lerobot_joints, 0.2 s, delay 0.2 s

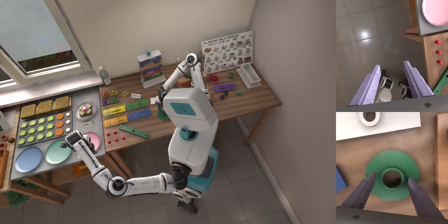R joints -40 134 18 124 -75 48 133, 365 -297 36, 0 0 -100, -99 -14 0, 72. L joints 124 35 -107 62 113 -106 -119, 538 292 308, 0 0 -100, 56 -83 0, 53. Torso joints 388. Base. Camera -62 478 1391, 25 -48 -84, -92 -38 -5
{"right_j1.pos": -39.9, "right_j2.pos": 133.6, "right_j3.pos": 17.6, "right_j4.pos": 124.0, "right_j5.pos": -75.1, "right_j6.pos": 48.3, "right_j7.pos": 132.5, "right_grip.pos": 56, "left_j1.pos": 124.1, "left_j2.pos": 35.0, "left_j3.pos": -107.0, "left_j4.pos": 62.5, "left_j5.pos": 112.8, "left_j6.pos": -105.6, "left_j7.pos": -119.3, "left_grip.pos": 41, "t1.pos": 388.1, "forward.pos": 0.0, "left.pos": 0.0, "turn_left.pos": 0.0}

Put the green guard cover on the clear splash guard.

{"right_j1.pos": -41.6, "right_j2.pos": 134.1, "right_j3.pos": 17.2, "right_j4.pos": 123.8, "right_j5.pos": -76.7, "right_j6.pos": 46.6, "right_j7.pos": 133.6, "right_grip.pos": 56, "left_j1.pos": 124.0, "left_j2.pos": 35.0, "left_j3.pos": -107.0, "left_j4.pos": 62.5, "left_j5.pos": 112.8, "left_j6.pos": -105.6, "left_j7.pos": -119.4, "left_grip.pos": 41, "t1.pos": 388.1, "forward.pos": 0.0, "left.pos": 0.0, "turn_left.pos": 0.0}
